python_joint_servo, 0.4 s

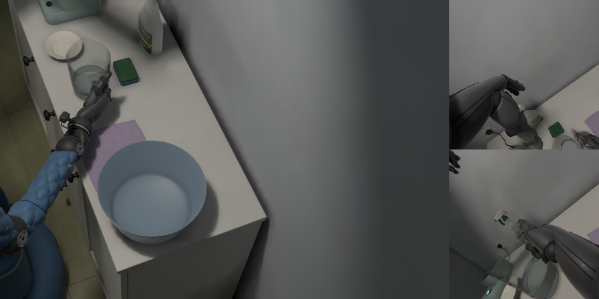R joints 19 9 -50 80 -15 8 122, 471 115 103, 4 100 0, 100 -4 0, 0, tips 68 95 79, 25 51 73, 6 50 74, -14 53 83. L joints 104 29 -70 95 67 -98 60, 563 123 447, 0 0 -100, -100 0 0, 96, tips 17 13 122, 29 -106 123, 6 -107 125, -18 -107 121. Torso joints 392. Camera 187 -981 1592, 31 43 -85, 90 -41 12
right.servo_j([0.331, 0.159, -0.874, 1.403, -0.260, 0.133, 2.123])
right.gripper.move(0.000)
right.move_thumb(0.068, 0.095, 0.079)
right.move_index(0.025, 0.051, 0.073)
right.move_middle(0.006, 0.050, 0.074)
right.move_ring(-0.014, 0.053, 0.083)
left.servo_j([1.814, 0.507, -1.220, 1.660, 1.168, -1.705, 1.053])
left.gripper.move(0.096)
left.move_thumb(0.017, 0.013, 0.122)
left.move_index(0.029, -0.106, 0.123)
left.move_middle(0.006, -0.107, 0.125)
left.move_ring(-0.018, -0.107, 0.121)
torso.move(0.392)

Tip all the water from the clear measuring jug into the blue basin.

right.servo_j([0.326, 0.152, -0.863, 1.407, -0.247, 0.149, 2.129])
right.move_thumb(0.067, 0.095, 0.079)
right.move_index(0.025, 0.051, 0.072)
right.move_middle(0.006, 0.050, 0.073)
right.move_ring(-0.014, 0.052, 0.081)
